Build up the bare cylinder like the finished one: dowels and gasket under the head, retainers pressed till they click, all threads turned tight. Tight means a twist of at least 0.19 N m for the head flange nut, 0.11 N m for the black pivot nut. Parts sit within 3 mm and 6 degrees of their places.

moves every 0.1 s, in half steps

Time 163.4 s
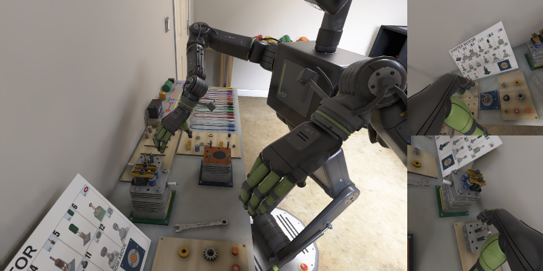C534 R476628427496600503431499427096t515478617i521612620m504613621r488614617l472610598e499550515 L534577325500600501594500533096t515512623i521394624m504394625r487393622l472396602e611575306

R442512504490458501500t500503502i500501500m500501500e504482503
R460508503492470501500t500507502i500496502m500497501e501480490
R466506502494474501500t500493498i500503499m500502500e496494486
R464506503496474501500e495512495
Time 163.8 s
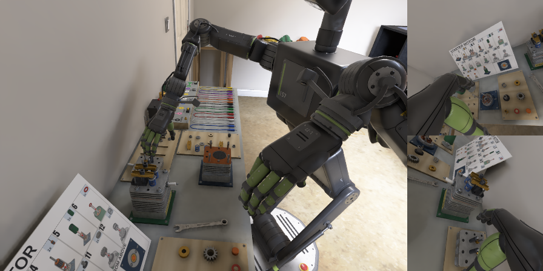C534 R465631427496600496453495412096t515486621i521610621m504612622r488614617l472611598e500547515 L534577325500600501594500533096t515512623i521394624m504394625r487393622l472396602e611575306

R462510503496472501500e492542499
R460512501496470501500t500498499e493570507
R460512503496468501500e495588507
R460512505494466501500e497586496
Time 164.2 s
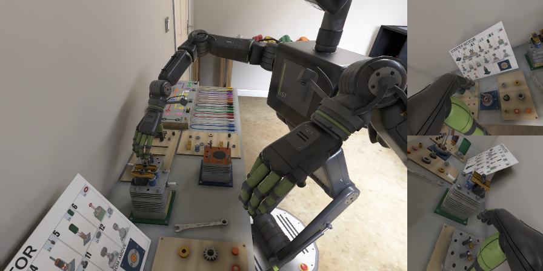C534 R456633427497600493473493404096t515481619i521613620m504613622r488614617l472611598e498560515 L534577325500600501594500533096t515512623i521394624m504394625r487393622l472396602e611575306

R464520505494468501500e496580482 Le502500500
R476540501496478501500e497568474
R490556501498488500500
R496542501
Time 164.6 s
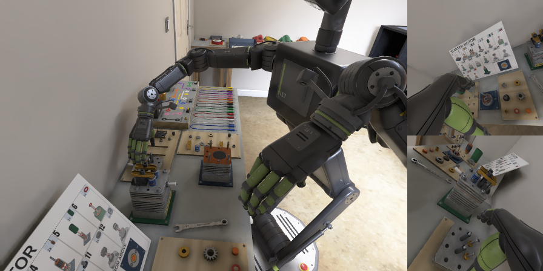C534 R450642427499599490489490401096t515481619i521613620m504613622r488614617l472611598e498575512 L534577325500600501594500533096t515512623i521394624m504394625r487393622l472396602e611575306

R500526502
R502512502
hold
hold
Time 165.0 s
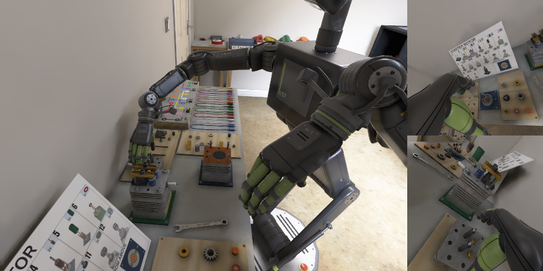C534 R450646427499599489490489401096t515481619i521613620m504613622r488614617l472611598e498578511 L534577325500600501594500533096t515512623i521394624m504394625r487393622l472396602e611575306

R502510500
R502522500500500502500
R502526500
R502522502
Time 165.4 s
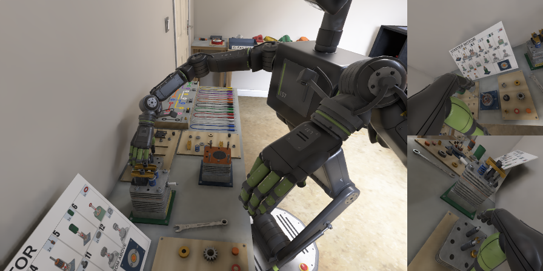C534 R450650427498599490490489401096t515481619i521613620m504613622r488614617l472611598e498580510 L534577325500600501594500533096t515512623i521394624m504394625r487393622l472396602e611575306

R502520502
R502520502
R502522502
R502520502
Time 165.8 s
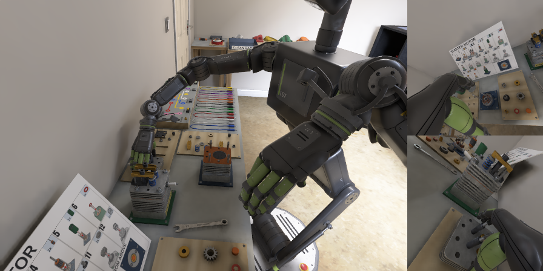C534 R450655427498599490490489401096t515481619i521613620m504613622r488614617l472611598e499583508 L534577325500600501594500533096t515512623i521394624m504394625r487393622l472396602e611575306

R500510502
hold
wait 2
R502498502
Rt500504503i500495503m500494503r500496503l500495504
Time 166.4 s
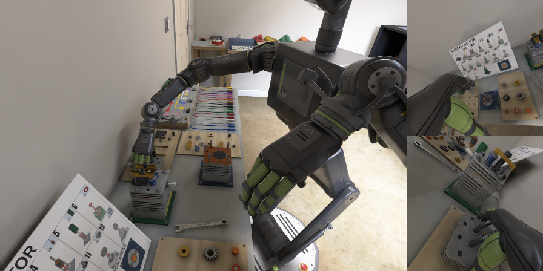C534 R450657427498599490490489401096t515481619i521613620m504613622r488614617l472610598e499585508 L534577325500600501594500533096t515512623i521394624m504394625r487393622l472396602e611575306

Rt500505503
Rt500506503i500494503m500494503r500495503
Rt500507502i500494502m500495501r500494502l500495503
Rt500502501i500499501m500495501r500494501l500495503
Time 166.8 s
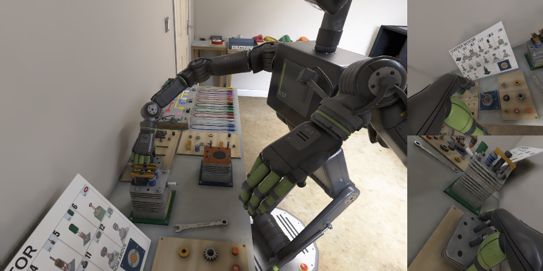C534 R450657427498599490490489401096t515486622i521607623m504606625r488607621l472604603e499584508 L534577325500600501594500533096t515512623i521394624m504394625r487393622l472396602e611575306

Rm500495500r500495501
Rm500499500r500495500
Rt500526505i500487504m500494501r500497501
Rt502551502i500474505m500487501r500494501
Rt503569494i499464504m500481500r500491502
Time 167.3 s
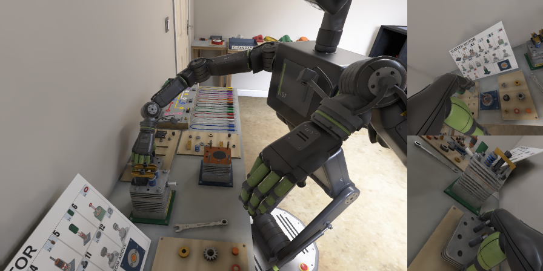C534 R450657427498599489490489401096t515490624i521607623m504604625r488605621l472601604e499584508 L534577325500600501594500533096t515512623i521394624m504394625r487393622l472396602e611575306

Rt503563493i499464504m500479500r500489502
Rt502566493i499459505m500474499r500488502l500496502
R502498500
R502496500i500458505m501474499r501488502
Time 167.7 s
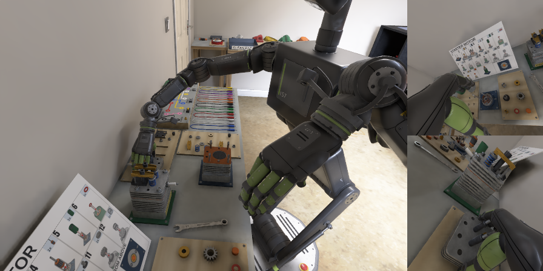C534 R450656427498599490490490401096t516492624i520607624m503604625r487604621l472598606e499584508 L534577325500600501594500533096t515512623i521394624m504394625r487393622l472396602e611575306

R500494502
R501492504
R502488504
R502486502
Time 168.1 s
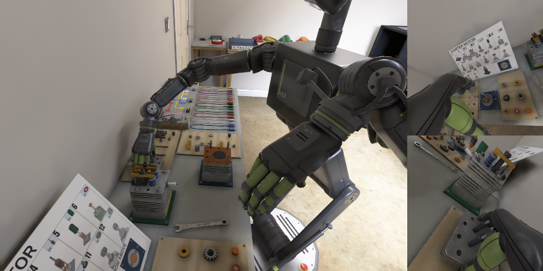C534 R450656427499600490490490401096t516491624i520607624m504603625r487604622l472597606e499584508 L533577325500600501594500533096t515512623i521394624m504394625r487393622l472396602e611575306

R502484500t500567493i500459504m501476499r501490502
R500480500
R500478500e496484499
R502474500
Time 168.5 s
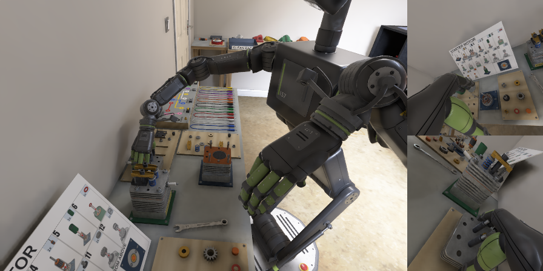C534 R450654427498599490490490401096t515491624i521606624m504603625r488604622l472597606e499582509 L534577325500600501594500533096t515512623i521394624m504394625r487393622l472396602e611575306

R502466502
R502474502
hold
hold
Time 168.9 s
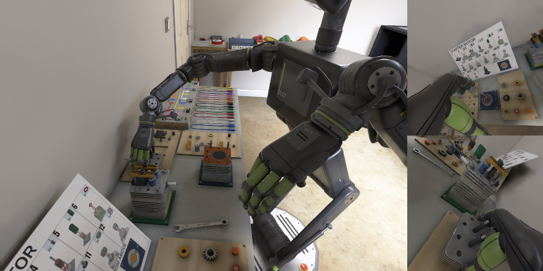C534 R450650427498599490490490401096t515491624i521606624m504603625r488604622l472597606e498580510 L534577325500600501594500533096t515512623i521394624m504394625r487393622l472396602e611575306

hold
R508484503500494500500
R514476502500484500500
R521468503500476500500
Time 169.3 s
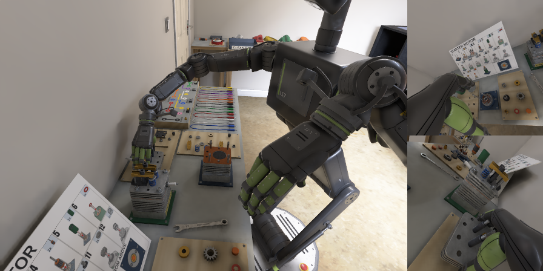C534 R452648427499599490497490401096t515491624i521606624m504603625r488604622l472597606e498579510 L534577325500600501594500533096t515512623i521394624m504394625r487393622l472396602e611575306

R529464502500472500500
R533460502500468500500
R536460501500464500500
R536460501500462500500
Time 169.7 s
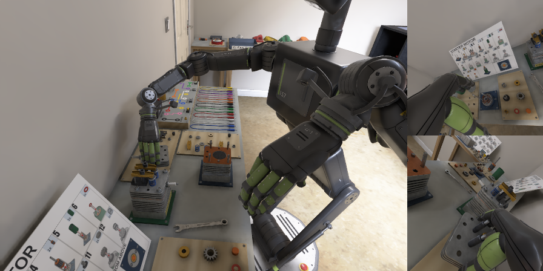C534 R459641428502599490523490403096t515491624i521606624m504603625r488604622l472597606e498578510 L534577325500600501594500533096t515512623i521394624m504394625r487393622l472396602e611575306

R536460501500462500500e494488489
R537462503500464500500e492486487
R539464503500464498500e494484489
R538468501500462498500e494488483
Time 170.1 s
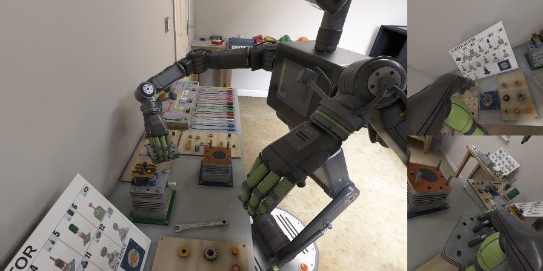C534 R467634428505599491549490413096t515491624i521606624m504603625r488604622l472597606e497575509 L534577325500600501594500533096t515512623i521394624m504394625r487393622l472396602e611575306

R538468501500462500500e494490483
R538468501500464500500e494490483
R536470501500464500500e493490481
R536472501500464500500e493490479
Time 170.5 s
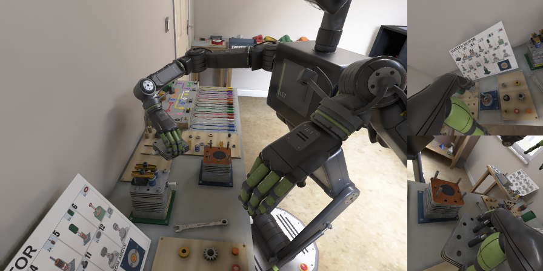C534 R475629428507600493571490431096t515491624i521606624m504603625r488604622l472597606e496573506 L534577325500600501594500533096t515512623i521394624m504394625r487393622l472396602e611575306

R538474501500464500500e493492477
R536474499500464500500e495488478
R536476501500462500500e492488473
R538476501502464500500e495490476
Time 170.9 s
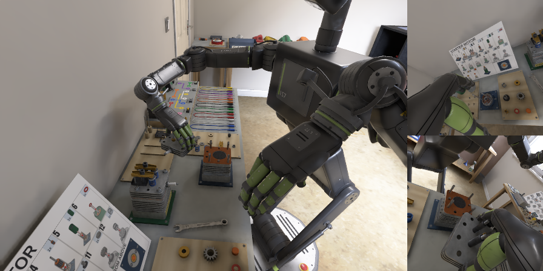C534 R483625428508600495588491453096t515491624i521606624m504603625r488604622l472597606e495571501 L534577325500600501594500533096t515512623i521394624m504394625r487393622l472396602e611575306

R536476499502464500500e497492476
R536478499500462500500e497494474
R534480502500464500500e497494476
R534482502500464500500t502566494i498461504m501475499r500489502e494490471
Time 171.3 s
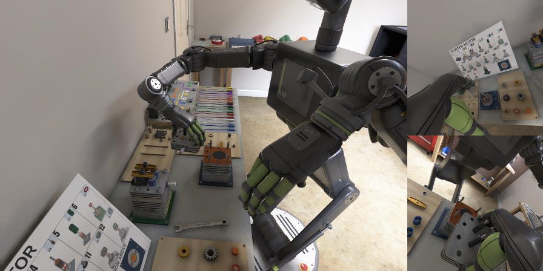C534 R490621427509600499597491479096t515491624i521606624m504603625r488604622l472597606e494569497 L534577325500600501594500533096t515512623i521394624m504394625r487393622l472396602e611575306

R534484500500464500500e496490472
R536484499500464500500e496494468
R532484500500464500500e498494472
R532488500502462500500e500494472
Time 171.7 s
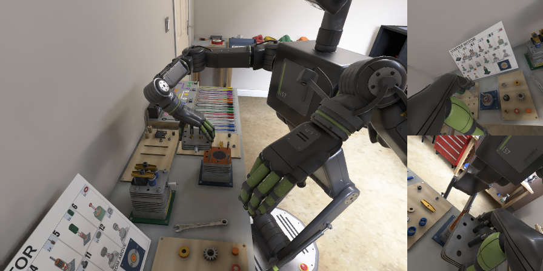C534 R498619427508600501599491507096t515491624i520606624m504603626r487604622l472597606e494568491 L534577325500600501594500533096t515512623i521394624m504394625r487393622l472396602e611575306

R530488500502462500500e498494470 Le498502500
R530488500500464500500e500496472
R530490500500464500500e498492472 Le492504501
R528488500500464500500e500476470
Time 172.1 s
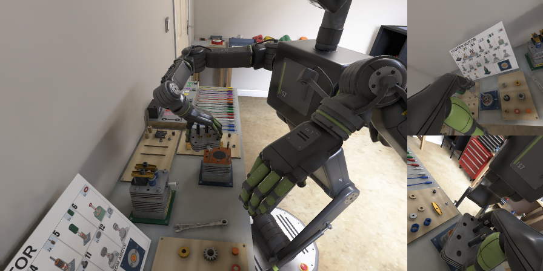C534 R504618427507600504593492535096t515491624i520606624m504603626r487604622l472597606e494566485 L534577325500600501594500533096t515512623i521394624m504394625r487393622l472396602e612574306

R528492500502464500500e500472470
R524490499500464500500e502464469
R526496501500464500500e504468467 Le494502501
R524494499500464500500e506466467
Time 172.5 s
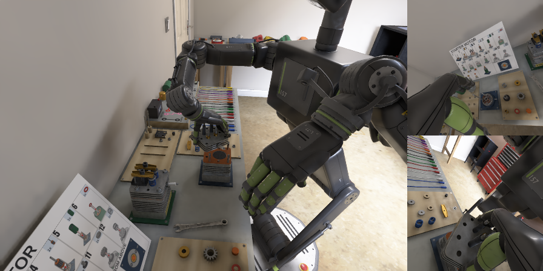C534 R509618426505600507580492559096t515491624i520606624m504603626r487604622l472597606e494560479 L534577325500600501594500533096t515512623i521394624m504394625r487393622l472396602e612574306

R522496501500464500500e507470463
R520494499500464500500e506482471
R520498501500464500500e506494469
R516498500500462500500
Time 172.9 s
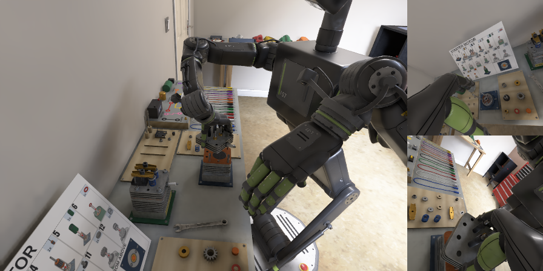C534 R513619426503600508561491579096t515491624i520606624m504603626r487604622l472597606e495556472 L534577325500600501594500533096t515512623i521394624m504394625r487393622l472396602e611575306

R514500500500464500500
R514500500500464500500e510478468
R514502502500464500500e512472466
R512500500500462502500e510484470
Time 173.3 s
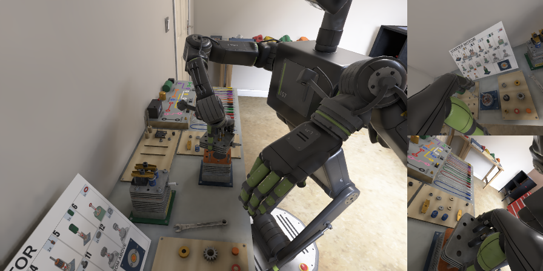C534 R516620425500600509537491593096t515491624i520606624m504603626r487604622l472597606e497553466 L534577325500600501594500533096t515512623i521394624m504394625r487393622l472396602e611575306

R508502501500462502500e507494479
R504502501500468500500e506498483
R504502501500472500500
R504502501500476500500
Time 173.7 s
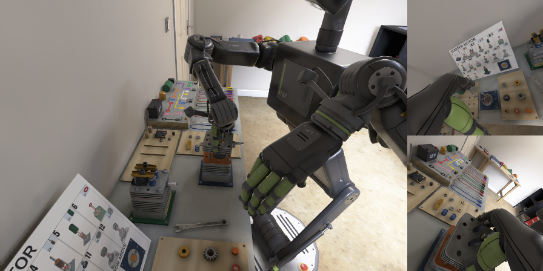C534 R517622425497600509513491599096t515491624i520606624m504603626r487604622l472597606e498552462 L534577325500600501594500533096t515512623i521394624m504394625r487393622l472396602e611575306

R502500502500484500500
R502500502500492500500
R503502504
hold
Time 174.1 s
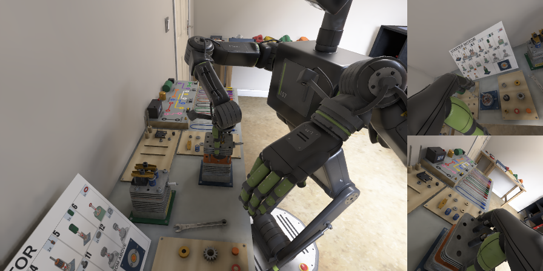C534 R517624425497600509508491599096t515491624i520606624m504603626r487604622l472597606e499553461 L534577325500600501594500533096t515512623i521394624m504394625r487393622l472396602e611575306

hold
hold
R501496504498498500500
R501498508
R501498508
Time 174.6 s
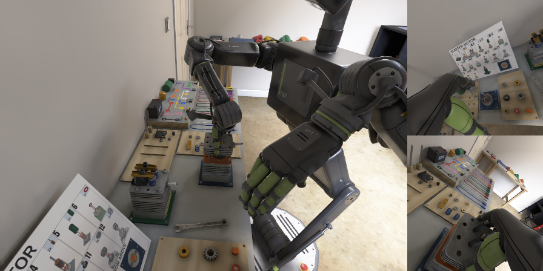C534 R517624426497600508507492599096t515491624i520606624m504603626r487604622l472597606e498553462 L534577325500600501594500533096t515512623i521394624m504394625r487393622l472396602e611575306

hold
Rt501566494i500461504
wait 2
R502496502
R502498502
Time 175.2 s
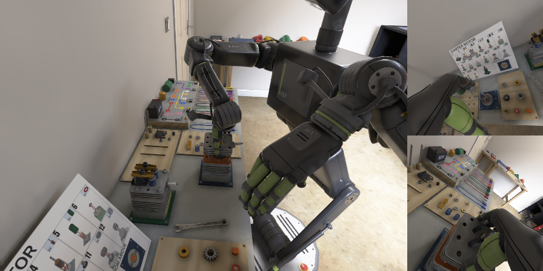C534 R517625426497600508507492599096t515491624i521606624m504603626r488604622l472597606e498554462 L534577325500600501594500533096t515512623i521394624m504394625r487393622l472396602e611575306

R501500504
R501500504
R502500502
R502500502
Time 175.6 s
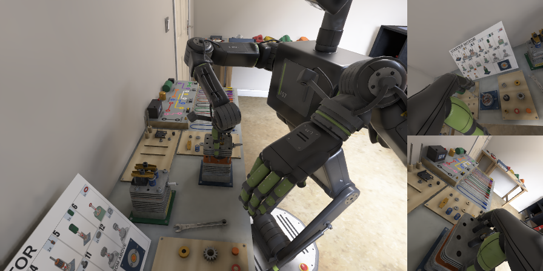C534 R517626426497600508507492599096t515491624i521606624m504603626r488604622l472597606e498554462 L534577325500600501594500533096t515512623i521394624m504394625r487393622l472396602e611575306

R502502502
R500502502
hold
hold
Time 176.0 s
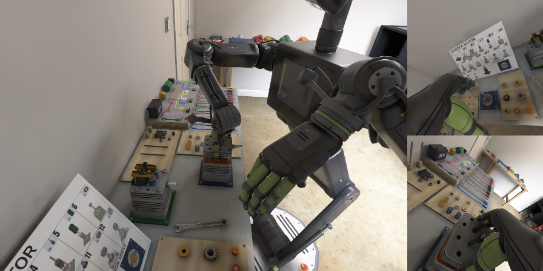C534 R517627426497600508507492599096t515491624i521606624m504603626r488604622l472597606e498555462 L534577325500600501594500533096t515512623i521394624m504394625r487393622l472396602e611575306

R503494504
hold
hold
R502502502e503500492
R502510502e503502492
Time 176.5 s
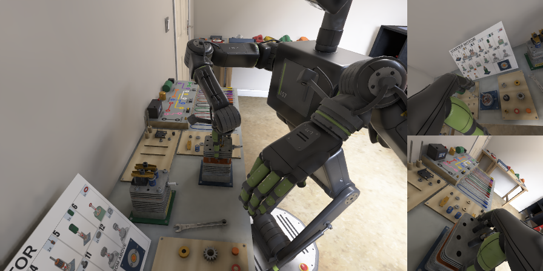C534 R517629426497600508507492599096t515491624i521606624m504603626r488604622l472597606e498555462 L534577325500600501594500533096t515512623i521394624m504394625r487393622l472396602e611575306

R500512502
R500510502
R503508504
R503506504
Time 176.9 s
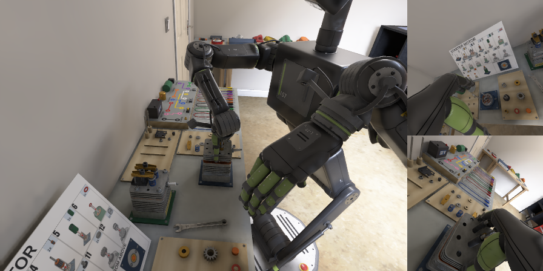C534 R517632426497600508507492599096t515491624i521606624m504603626r488604622l472597606e498557461 L534577325500600501594500533096t515512623i521394624m504394625r487393622l472396602e611575306

R500502502
R500502502
R503502504
R503502504
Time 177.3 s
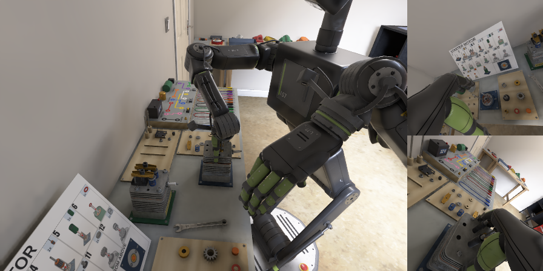C534 R517634426497600508507492599096t515491624i521606624m504603626r488604622l472597606e498559461 L534577325500600501594500533096t515512623i521394624m504394625r487393622l472396602e611575306

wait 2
Ri499462504m500475499r501489502l500498501
hold
R500498502t500550500i500472505m500481500r501492502
Rt500517503i500491503m501494501r500497501l500499500
Rt500499500i500501500m501501500r500501500l500501499
